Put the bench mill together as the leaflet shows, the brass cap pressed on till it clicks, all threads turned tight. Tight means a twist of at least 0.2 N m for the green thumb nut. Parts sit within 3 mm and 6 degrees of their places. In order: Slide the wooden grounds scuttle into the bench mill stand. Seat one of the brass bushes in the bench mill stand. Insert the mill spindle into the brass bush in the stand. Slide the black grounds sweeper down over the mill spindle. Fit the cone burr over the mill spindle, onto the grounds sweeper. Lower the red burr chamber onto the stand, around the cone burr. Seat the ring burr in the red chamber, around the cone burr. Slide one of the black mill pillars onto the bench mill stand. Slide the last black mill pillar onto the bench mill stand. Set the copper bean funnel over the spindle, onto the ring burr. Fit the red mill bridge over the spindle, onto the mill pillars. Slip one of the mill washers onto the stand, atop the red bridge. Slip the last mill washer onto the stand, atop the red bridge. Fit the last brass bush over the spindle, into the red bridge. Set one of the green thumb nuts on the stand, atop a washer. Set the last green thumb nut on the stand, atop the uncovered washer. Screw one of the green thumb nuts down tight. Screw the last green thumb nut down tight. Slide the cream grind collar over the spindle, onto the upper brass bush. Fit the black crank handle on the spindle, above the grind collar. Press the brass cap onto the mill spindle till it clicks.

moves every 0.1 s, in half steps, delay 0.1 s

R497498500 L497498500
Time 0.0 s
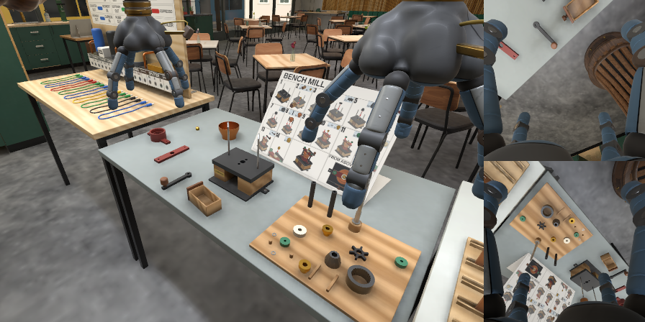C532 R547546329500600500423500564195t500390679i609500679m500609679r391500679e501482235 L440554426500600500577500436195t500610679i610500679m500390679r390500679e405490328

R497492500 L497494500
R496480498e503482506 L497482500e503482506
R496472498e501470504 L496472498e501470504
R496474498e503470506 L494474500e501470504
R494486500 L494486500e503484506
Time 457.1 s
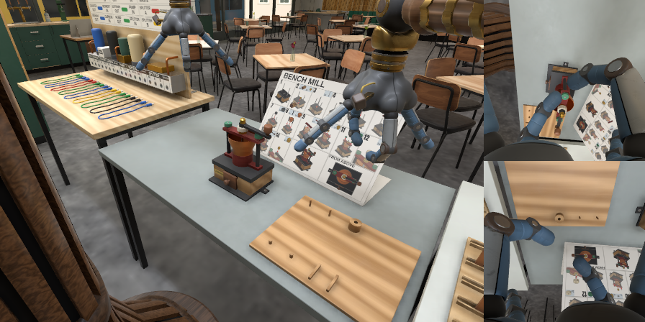C532 R566574381500600500495500600045t500468663i646500658m500532663r357500660e572501277 L453552480501600500479500598020t500520663i646500657m500480663r354500657e354479513

hold
hold
hold
L497500497
L497500497
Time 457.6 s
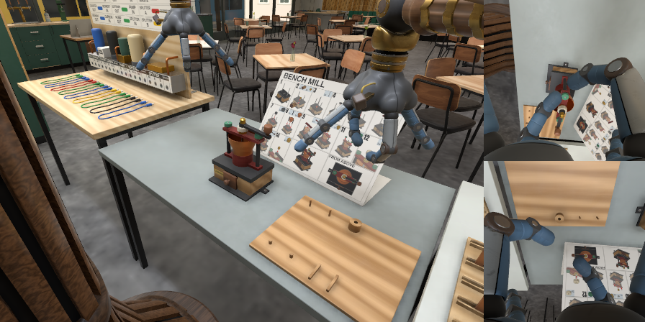C532 R567574381500600500495500600045t500468663i646500658m500532663r357500660e572501277 L453552480500600501478499598020t500520663i646500657m500480663r354500657e355479513

hold
hold
hold
hold
hold
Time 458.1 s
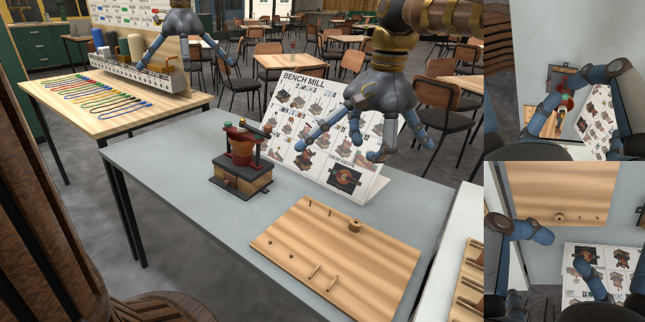C532 R567574381500600500495500600045t500468663i646500658m500532663r357500660e572501277 L453552480500600501478500598020t500520663i646500657m500480663r354500657e355479513

hold
hold
hold
hold
hold
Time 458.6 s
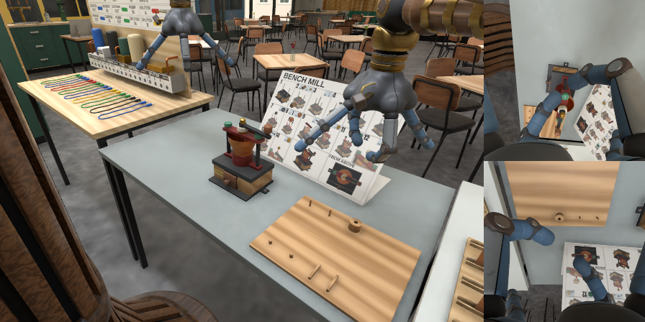C532 R567574381500600500495500600045t500468663i646500658m500532663r357500660e572501277 L453552480500600501478500598020t500520663i646500657m500480663r354500657e355479513

done
